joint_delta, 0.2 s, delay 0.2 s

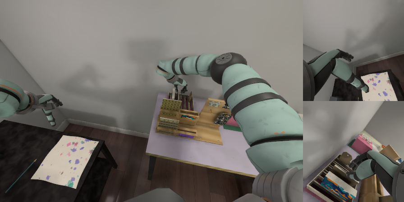R joints 99 45 -116 60 -126 111 -61, 595 -377 125, 14 -16 -98, -49 -87 7, 14, tips 13 26 105, 18 53 105, 4 53 105. L joints 67 71 -50 120 85 -95 93, 514 223 213, 0 0 -100, -100 0 0, 81, tips 13 10 103, 18 -89 104, 3 -89 105. Torso joints 234. Base. Camera 147 -27 578, 65 -25 -72, -31 -95 4

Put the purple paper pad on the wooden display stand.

R484498508503498484523501t500500500i500500500m500500500
